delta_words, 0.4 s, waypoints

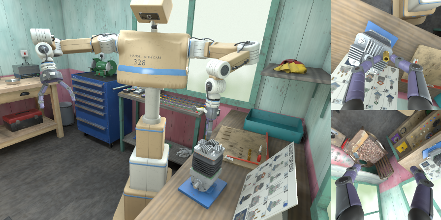R -475 307 826, 30 89 -34, 94 -22 25, 120, tips 0 -68 146, 0 68 147. L 219 416 778, 0 100 -1, 15 1 99, 20, tips 0 18 146, 0 -18 147. Base. Camera 1519, 2 36 93, 100 -6 0

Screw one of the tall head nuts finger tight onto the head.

R left 1 tipaway 0t500500500i500500500 L left 1 up 1 away 1 cw 1 close 20t500489497i500515497 B500501500
